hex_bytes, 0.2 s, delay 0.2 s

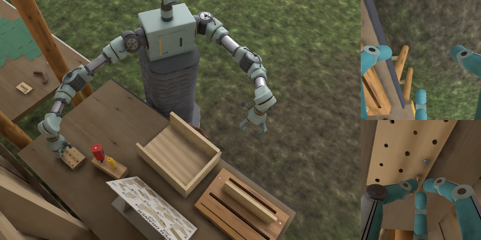R -635 1311 576, -12 98 -13, -69 -18 -70, 10, tips 0 -13 146, 11 6 146, -11 6 145. L 399 1165 670, 0 100 -1, 27 1 96, 89, tips 0 53 147, 45 -26 146, -45 -26 147. Base. Camera 2141, 2 86 52, 100 -2 0

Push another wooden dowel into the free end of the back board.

7FF7F3844800800800E988007D681683581D8187D18198188008008008008008005ED800800800800800800800800800800800800
